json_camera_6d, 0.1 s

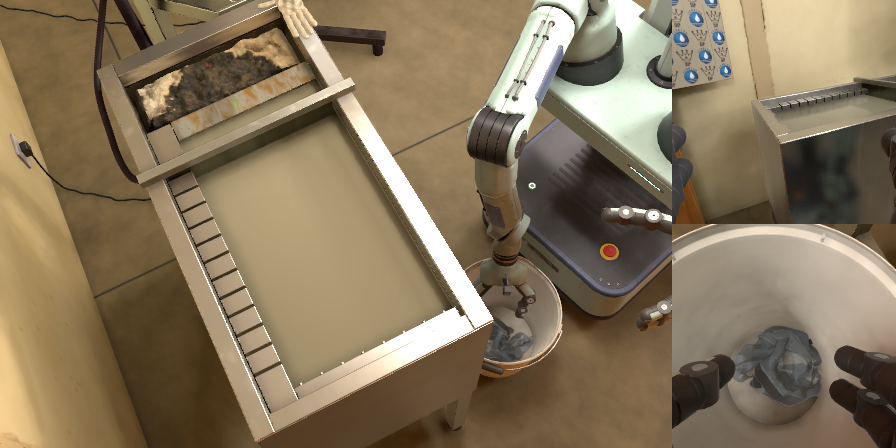R 414 220 1974, 5 77 63, -99 -3 12, 80, tips 0 -52 176, 15 51 178, -15 50 178. L 465 64 1219, -98 20 9, -14 -86 49, 152, tips 0 92 177, 15 -91 178, -15 -91 178. Camera 2170, -10 -43 -90
{"right": {"position": [0.414, 0.220, 1.974], "rotation": [-0.115, 0.631, -0.767, -0.992, -0.031, 0.123], "gripper": 0.080, "thumb": [0.000, -0.052, 0.176], "index": [0.015, 0.051, 0.178], "middle": [-0.015, 0.050, 0.178]}, "left": {"position": [0.465, 0.064, 1.219], "rotation": [-0.173, -0.462, -0.870, -0.135, -0.863, 0.486], "gripper": 0.152, "thumb": [0.000, 0.092, 0.177], "index": [0.015, -0.091, 0.178], "middle": [-0.015, -0.091, 0.178]}}

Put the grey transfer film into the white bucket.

{"right": {"position": [0.410, 0.197, 1.929], "rotation": [-0.087, 0.611, -0.786, -0.994, -0.006, 0.105], "gripper": 0.080, "thumb": [0.000, -0.052, 0.176], "index": [0.015, 0.051, 0.178], "middle": [-0.015, 0.051, 0.178]}, "left": {"position": [0.465, 0.064, 1.219], "rotation": [-0.174, -0.462, -0.869, -0.136, -0.863, 0.486], "gripper": 0.152, "thumb": [0.000, 0.092, 0.177], "index": [0.015, -0.091, 0.178], "middle": [-0.015, -0.091, 0.178]}}
